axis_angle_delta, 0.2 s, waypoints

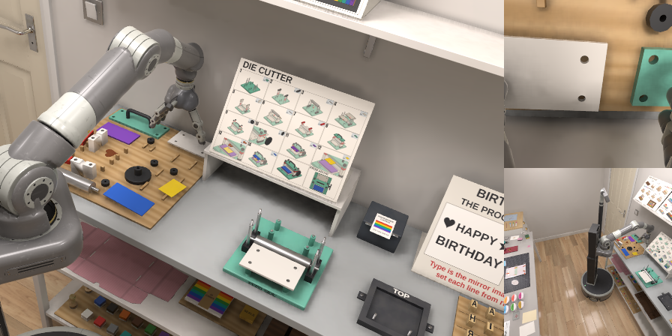R 599 461 61, -3 4 -100, -60 80 5, 152, tips 0 -92 176, 30 90 178, 0 91 178, -30 90 178. Camera 45 -854 1011, 45 66 -60, 88 -46 15

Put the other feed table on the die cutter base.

position: 1.7 -1.7 -0.2; rotation: -0.67 -0.62 -0.41 1.2; thumb: 0.0 0.0 0.0; index: 0.0 -0.1 0.0; middle: 0.0 0.0 0.0; ring: 0.0 0.0 0.0
